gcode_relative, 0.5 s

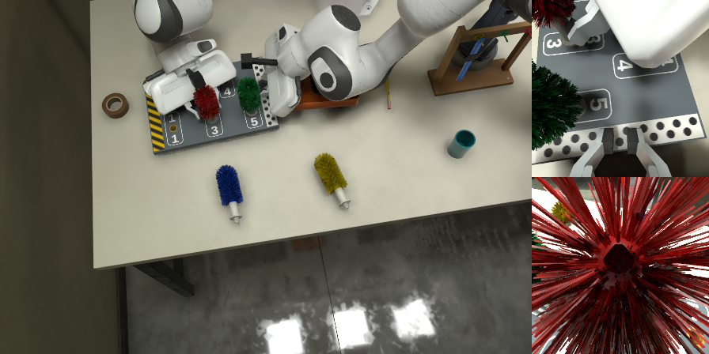R 552 -361 57, 24 81 -54, 96 -28 1, 33. L 415 -309 41, 45 -42 -79, -68 -73 0, 14. Camera 826 150 1013, -23 -29 -93, -68 73 -6

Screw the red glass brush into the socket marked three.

T1 G91 G1 X11.2 Y-3.1 Z0.7 A0.0 B-0.2 C36.2 S33.1
T2 G91 G1 X-0.2 Y0.0 Z0.0 A0.0 B0.0 C0.0 S14.4
